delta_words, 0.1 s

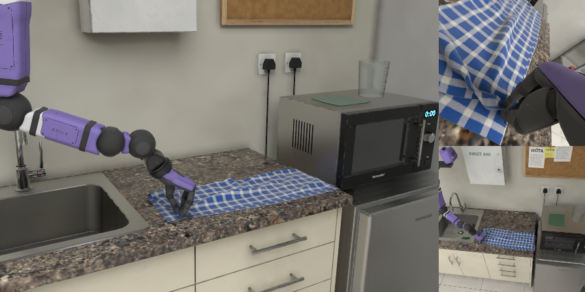R -108 527 1158, -4 100 -1, 93 4 36, 0, tips 16 42 122, 22 54 121, 4 49 123, -13 48 120, -27 49 106. Base. Camera 1451, 0 28 96, 100 -1 0

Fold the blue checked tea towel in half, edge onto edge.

R left 4 near 2t500504496i499499500m500505499r500510501l499509502 B500500500
